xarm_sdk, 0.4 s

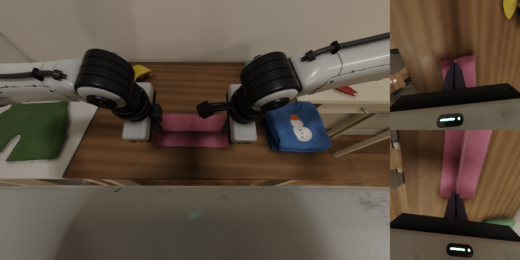R 366 -102 54, 30 -1 -96, 96 -1 30, 3. L 369 124 56, 30 1 -96, 96 -1 30, 3. Base. Head 0 58. Camera 139 0 422, 53 0 -85, 0 -100 0
right.set_servo_cartesian([365.6, -102.0, 54.5, 162.8, 0.3, 89.5])
right.set_gripper_position(17)
left.set_servo_cartesian([369.1, 123.9, 56.0, 162.8, -0.4, 89.8])
left.set_gripper_position(17)
base.move(0.0, 0.0, 0.0)
head.move(0.1, 58.3)

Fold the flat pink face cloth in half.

right.set_servo_cartesian([342.2, -101.9, 36.1, 161.5, 0.3, 89.5])
right.set_gripper_position(0)
left.set_servo_cartesian([346.5, 123.9, 37.6, 161.4, -0.4, 89.9])
left.set_gripper_position(0)
